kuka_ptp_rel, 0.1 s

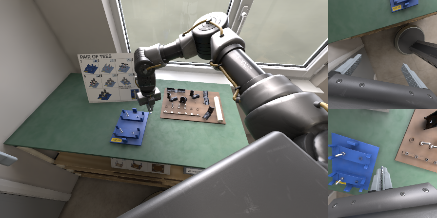R joints 98 17 -117 89 -65 8 -16, 554 -157 106, 0 0 -100, -3 -100 0, 4. L joints 137 42 -119 127 -73 29 -70, 421 290 334, 0 0 -100, -87 -50 0, 110. Torso joints 760. Base. Camera 120 -33 650, 57 -27 -77, -43 -90 0

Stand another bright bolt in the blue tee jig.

R: PTP_REL {A1 -0.17, A2 -2.56, A3 1.34, A4 0.75, A5 -0.86, A6 -0.36, A7 3.29}
R: GRIP(0.2)
L: PTP_REL {A1 -0.03, A2 -0.02, A3 -0.01, A4 -0.05, A5 0.00, A6 -0.01, A7 -0.04}
